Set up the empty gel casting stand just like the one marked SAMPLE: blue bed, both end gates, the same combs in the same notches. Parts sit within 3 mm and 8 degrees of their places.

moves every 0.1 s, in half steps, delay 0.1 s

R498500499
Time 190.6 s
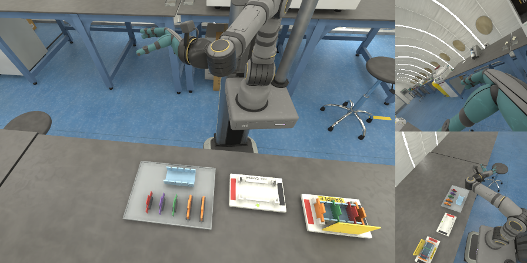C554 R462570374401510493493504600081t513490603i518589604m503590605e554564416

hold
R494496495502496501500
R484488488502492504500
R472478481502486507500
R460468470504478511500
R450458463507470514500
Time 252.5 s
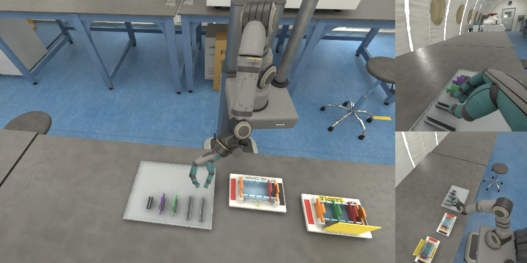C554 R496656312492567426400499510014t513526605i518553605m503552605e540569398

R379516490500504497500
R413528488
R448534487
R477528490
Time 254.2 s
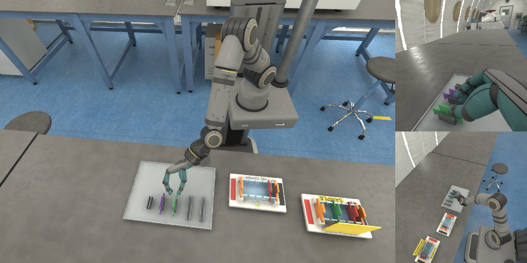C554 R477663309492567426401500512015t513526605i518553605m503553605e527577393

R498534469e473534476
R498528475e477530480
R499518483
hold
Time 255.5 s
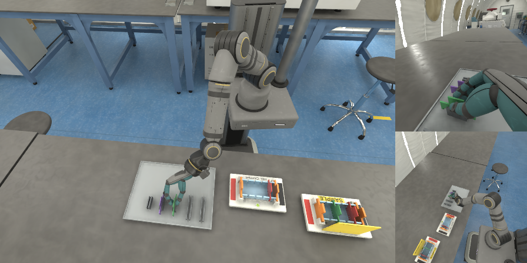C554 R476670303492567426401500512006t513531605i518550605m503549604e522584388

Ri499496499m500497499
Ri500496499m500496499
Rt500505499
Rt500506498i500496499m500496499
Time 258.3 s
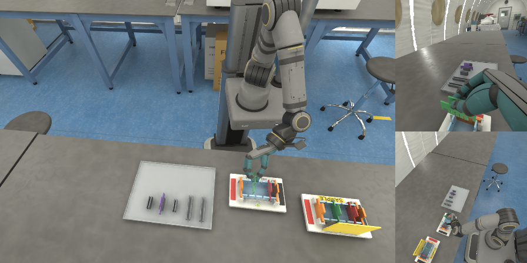C554 R542650314491567426401500512000t513534604i518546605m504546604e555566402

hold
R506506500
hold
hold
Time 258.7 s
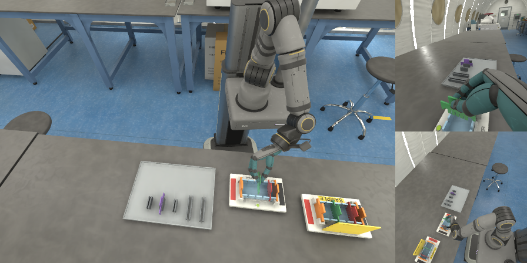C554 R545652315491567426401500512000t513534604i518546605m504546604e554567398

hold
hold
hold
R497500500
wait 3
R497512497500494503500
R497526497500490506500
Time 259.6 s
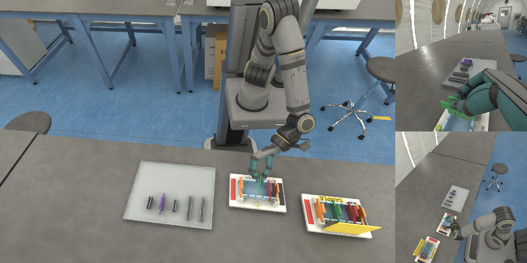C554 R545652315492567426401500512000t513534604i518546605m504546604e554567398

R497538497500490506500
R498542499
R498540499
R500534500
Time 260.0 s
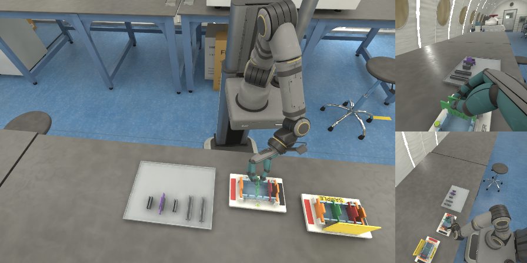C554 R545658315493567426400497507000t513534604i518546605m504546604e552569394

R500524500
hold
hold
hold
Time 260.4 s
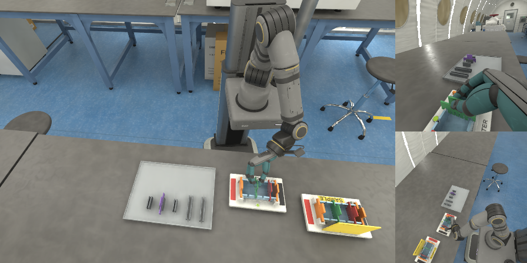C554 R545662315493567426400497507000t513534604i518546605m504546604e550571390

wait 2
R500502500
R500504500
R498508499
R498512499
R498516499
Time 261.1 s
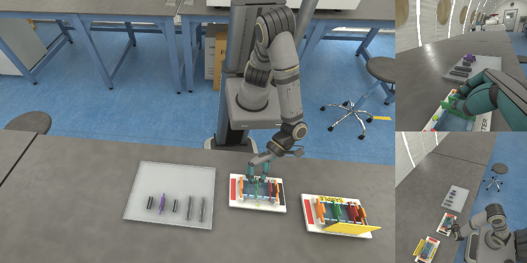C554 R545662315493567426400497507000t513534604i518546605m504546604e550571389

R500516500
R500514500
hold
hold
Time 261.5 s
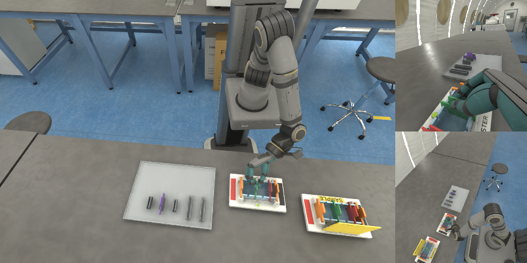C554 R545665315493567426400497507000t513534604i518546605m504546604e549572387

hold
hold
Rt500504498i500498499m500498499
Rt499500500i500499500m500499500
Rt500499500i500501500m500501500
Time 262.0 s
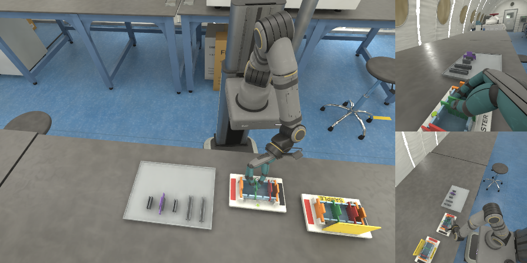C554 R545665315493567426400497507000t513534604i518546605m504546604e549573386

Rt500499500i500502500m500502500
Rt500498500i500503500m500503500
Rt500497500i500503500m500503500
Rt500495500i500504500m500504500
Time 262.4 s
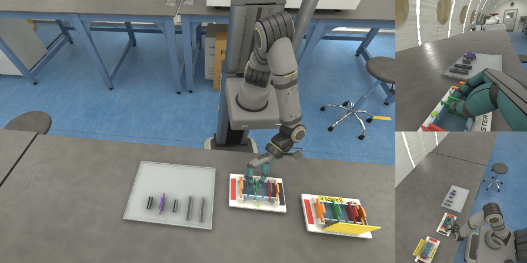C554 R545665315493567426400497507004t513532604i518549605m504548604e549573386

Rt500495500m500503501
Rm499502501
Rm499502501
hold
hold
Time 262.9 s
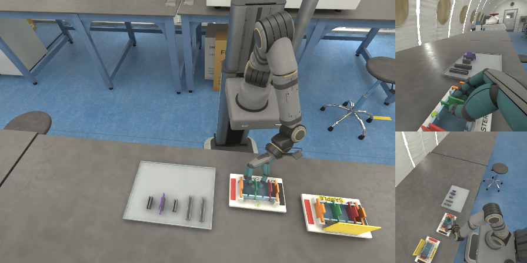C554 R545665315493567426400497507013t513527604i518552605m504552605e549573386

R499494502
R499482504
R499468510
R501454511
R501444511
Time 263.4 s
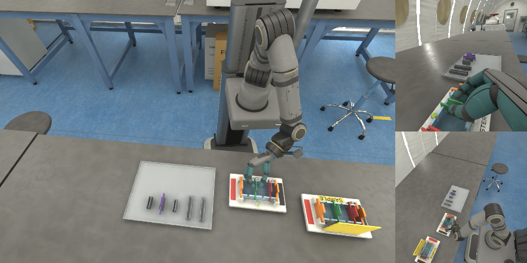C554 R545663316493567426400497507013t513527604i518552605m504553605e550571389

R501438511
R501444508
R500462506
hold
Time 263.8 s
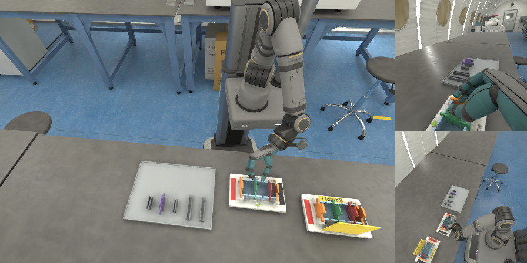C554 R545654317493567426400497507013t513526604i518552605m504553605e555567399

hold
hold
hold
R521488513498502499500t500496500i500503500m500503500
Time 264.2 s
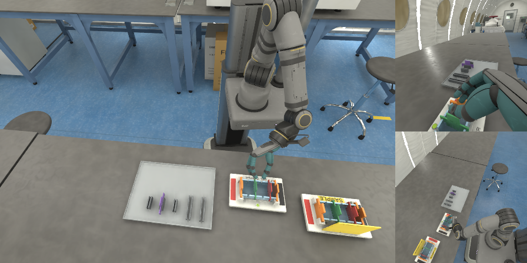C554 R545652318493567426400497507013t513526604i518552605m504553605e556566402

R544474525497504497500t500491500i500509500m500509500
R567464539494506498500t500486500i500514501m500514500
R573460544494508498500t500483500i500517500m500516500
R567464539t500482500i500518500m500517500
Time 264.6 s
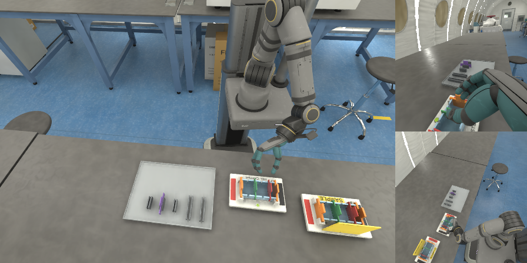C554 R552648322492565425400499509035t513516605i518563605m503563605e559565406

R552472532t500481500i500518500m500518500
R532482517500502497500t500484499i500515500m500518500
Rt500487498i500509499
Ri500506499
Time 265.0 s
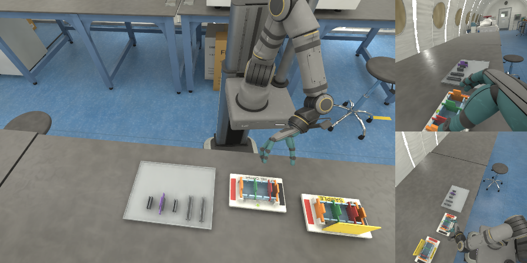C554 R560644327491564424401500511078t513495604i518585605m503586606e563564412

hold
Rt500499500m500501500
hold
hold
hold
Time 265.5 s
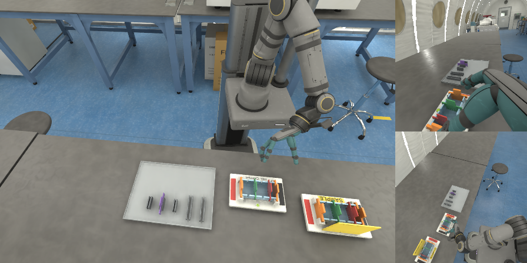C554 R561644327492564424401500511081t513489603i518587605m503589605e563564413

hold
hold
hold
hold
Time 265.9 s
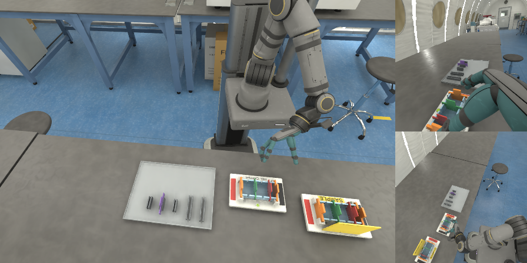C554 R561644327492564424401500511081t513490603i518588605m503589605e563564413

hold
hold
hold
hold
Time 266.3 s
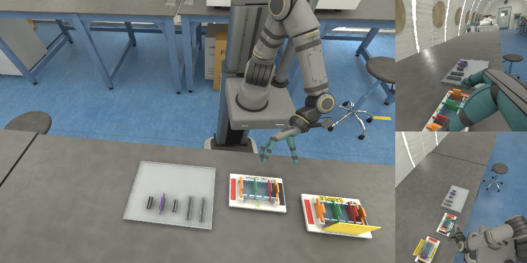C554 R561644327492564424401500511081t513490603i518588605m503589605e563564413

done
